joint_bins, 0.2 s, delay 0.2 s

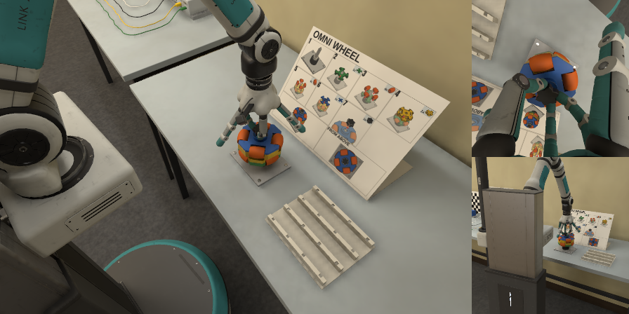R joints 12 26 120 0 34 -69, 500 -92 134, 0 0 -100, 54 84 -1, 25, tips 0 -22 146, 108 -35 134, 10 14 144, -12 18 146, -108 -35 134. Torso joints 732. Base. Camera 91 -487 711, 40 49 -77, 73 -68 -5

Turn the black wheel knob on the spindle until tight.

127 128 128 127 126 172 16 128 128 128 126 128 130 128 128 128 128 128 128 131 129 130 128 128 128 128
